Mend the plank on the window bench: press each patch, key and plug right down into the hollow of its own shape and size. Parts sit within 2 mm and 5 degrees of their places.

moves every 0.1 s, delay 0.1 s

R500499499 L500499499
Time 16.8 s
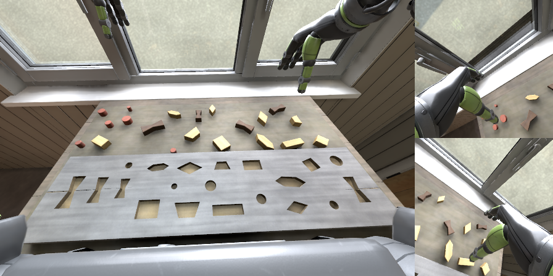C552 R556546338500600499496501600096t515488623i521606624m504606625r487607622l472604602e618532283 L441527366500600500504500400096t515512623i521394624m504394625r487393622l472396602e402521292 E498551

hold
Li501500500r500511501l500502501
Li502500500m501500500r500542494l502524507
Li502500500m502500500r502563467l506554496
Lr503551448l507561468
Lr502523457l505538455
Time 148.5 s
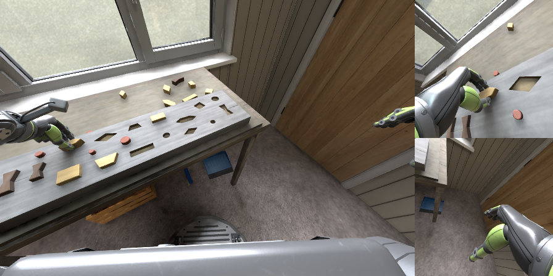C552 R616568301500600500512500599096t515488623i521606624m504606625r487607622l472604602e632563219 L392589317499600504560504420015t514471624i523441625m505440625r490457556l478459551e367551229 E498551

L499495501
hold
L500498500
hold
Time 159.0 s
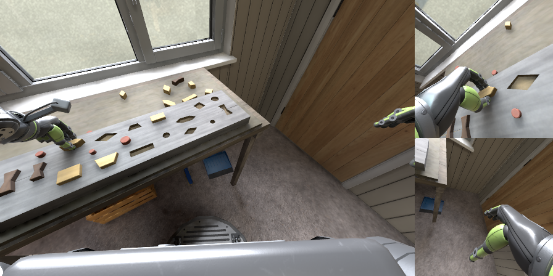C552 R616568301499600500512500599096t515488623i521606624m504606625r487607622l472604602e631563219 L392590317499600502559502419015t514469624i524439625m507438624r490458556l478458551e366550231 E498551

hold
hold
hold
L500509500
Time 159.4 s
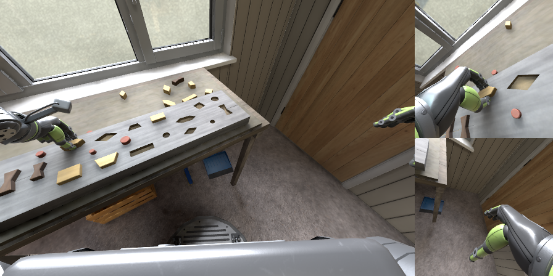C552 R615568301499600500512500599096t515488623i521606624m504606625r487607622l472604602e631563219 L392591317499600502559503419015t514469624i525439625m507439624r490457556l478458551e366551231 E498551

L500503500t505467486i496516494m498515494
L500498500t504468486
L500494500t504469487
L500493500i498516494
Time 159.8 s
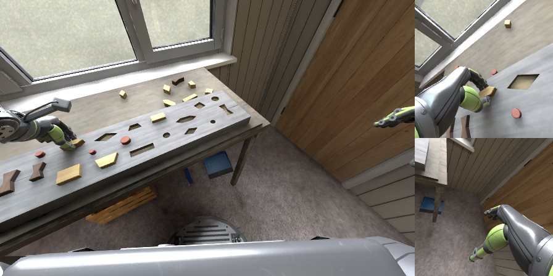C552 R616568301500600500512500599096t515488623i521606624m504606625r487607622l472604602e632563219 L392591316500600500559500419015t514469624i523438625m506438625r490457556l478458551e367551231 E498551

L500493500t504470488
L500494500
hold
hold
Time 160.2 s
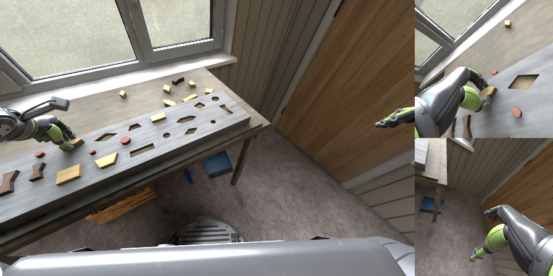C552 R616568301500600500512500599096t515488623i521606624m504606625r487607622l472604602e632563218 L392590316500600500559500419016t514469624i524438625m506438625r490457556l478458551e367550230 E498551

L500494501500501500500
L501493501
L501496501501501499500
L501500501
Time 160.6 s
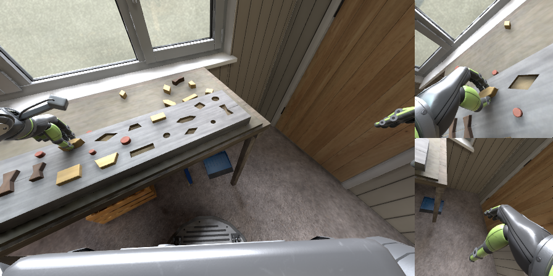C552 R616568301500600500512500599096t515488623i521606624m504606625r487607622l472604602e632563218 L392589316500600500558500419016t514469624i524439625m506438625r490457556l478458551e367550230 E498551

L501503501500500500500t504470488i497514495m499515493
L501506501
L501509501
L500512501
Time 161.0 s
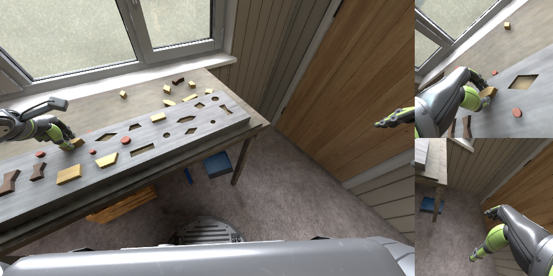C552 R616568301500600500512500599096t515488623i521606624m504606625r487607622l472604602e631563219 L392590317500600502558501418015t513469624i523439625m506438625r490457556l478458551e367550230 E498551

L500512501
hold
hold
L500507501
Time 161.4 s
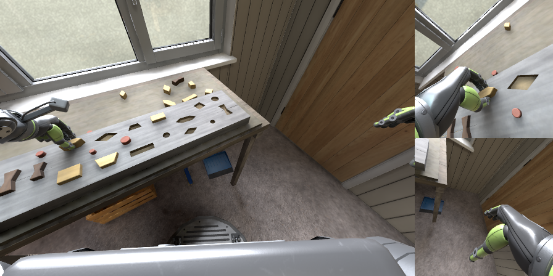C552 R616568301499600500512500599096t515488623i521606624m504606625r487607622l472604602e631563219 L392590317500600502558502418015t513469624i523439625m505439625r490457556l478458551e366550231 E498551

L500502501
L500499501
L500496500
L500495500
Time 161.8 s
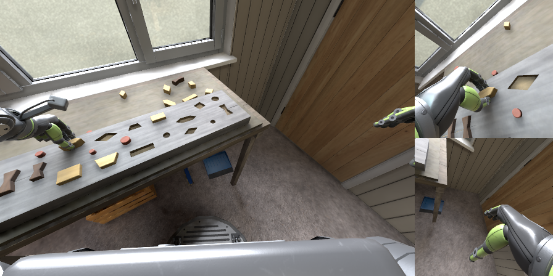C552 R616568301500600500512500599096t515488623i521606624m504606625r487607622l472604602e632563219 L392589317500600501558500418016t513469624i523439625m505438625r490457556l478458551e367550231 E498551

L501495501
hold
hold
L501494501500500501500
L501493501
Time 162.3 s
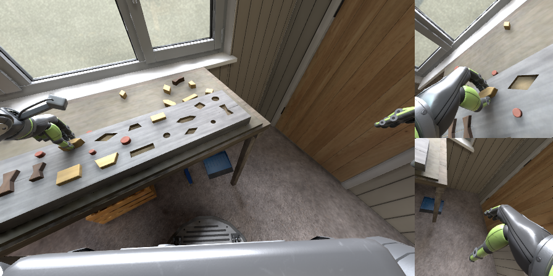C552 R616568301500600500512500599096t515488623i521606624m504606625r487607622l472604602e632563218 L393589316500600501558500418016t513469624i523439625m505438625r490457556l478458551e367550230 E498551

L501495501
L501497501501500501500
L501503500
hold
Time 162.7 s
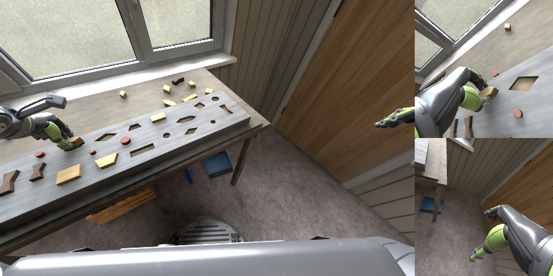C552 R616568301500600500512500599096t515488623i521606624m504606625r487607622l472604602e632563218 L392588317499600502558502418016t514469624i523438625m505438625r490457556l478458551e367550231 E498551

L499503501499496500500
L499502501500494500500
L500501500500499500500
L500500499499505500500
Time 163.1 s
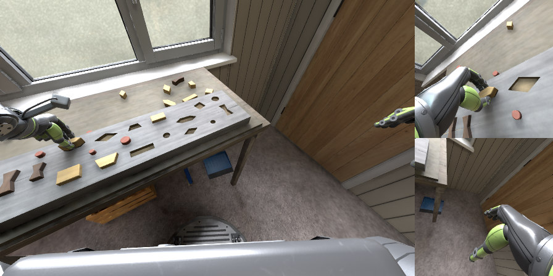C552 R616568301500600500512500599096t515488623i521606624m504606625r487607622l472604602e632563218 L392589317499600501561502421016t514469624i523438625m505438625r490457556l478458551e367551232 E498551

L500500499499508500500
L501500500500508500500
L501500501500502500500
L501500502500495500500
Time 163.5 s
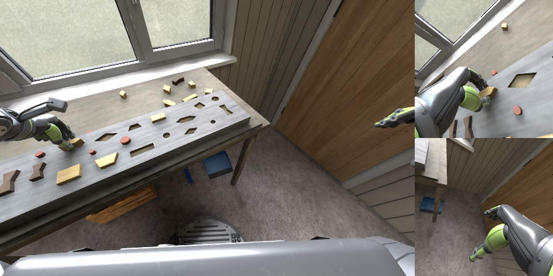C552 R616568301500600500512500599096t515488623i521606624m504606625r487607622l472604602e632563218 L393589316499600501554502416016t514469624i523438625m505438625r490457556l478458551e367550229 E498551

L501500504500491500500
L500500504500492500500
L498500502500499500500t503471488i499515494
L497500501500505500500
